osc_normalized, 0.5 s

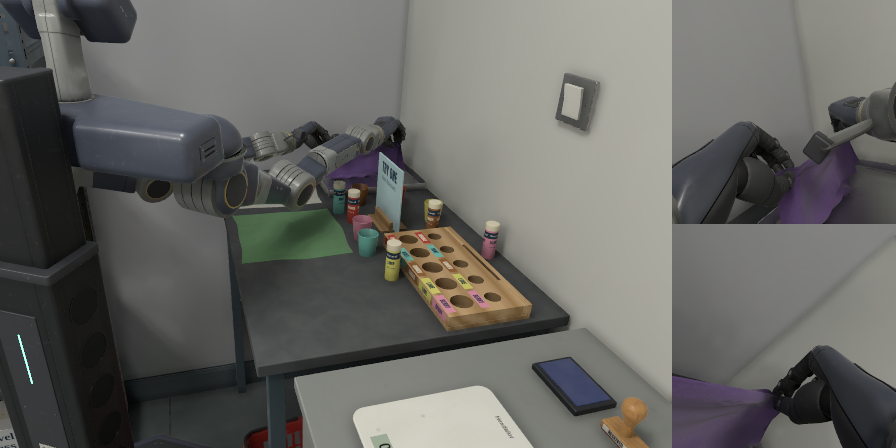R 868 -401 969, 66 -31 -69, 71 -3 70, 1, tips 13 40 125, 21 52 126, 4 59 124, -13 49 122, -28 51 109. L 761 -233 968, 54 -59 -61, -77 -4 -64, 0, tips 16 -41 122, 21 -55 125, 4 -54 124, -12 -51 122, -28 -52 109. Base. Camera -693 -637 1451, 87 22 -44, 26 -96 3

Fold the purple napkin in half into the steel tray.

[-0.071, -0.049, -0.135, 0.051, 0.148, -0.094, 1.00, 0.000, 0.000, 0.000, 0.000, 0.000, 0.000, 0.000, 0.000, 0.000, 0.000, 0.000, 0.000, 0.000, 0.000, 0.000, -0.092, -0.051, -0.131, -0.115, 0.190, -0.052, 0.99, 0.000, 0.000, 0.000, 0.000, 0.000, 0.000, 0.000, 0.000, 0.000, 0.000, 0.000, 0.000, 0.000, 0.000, 0.000, 0.000, 0.000, 0.000]
